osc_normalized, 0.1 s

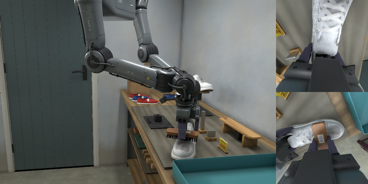R 405 -146 108, -2 14 -99, 6 -99 -14, 35. L 406 -3 61, 0 0 -100, -100 -4 0, 64. Base. Camera 542 -1048 463, -34 92 -21, 94 35 2

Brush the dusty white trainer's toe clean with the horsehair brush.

[-0.015, -0.007, -0.015, 0.000, 0.000, 0.000, 0.46, 0.000, 0.000, 0.000, 0.000, 0.000, 0.000, -0.23, 0.000, 0.000, 0.000]
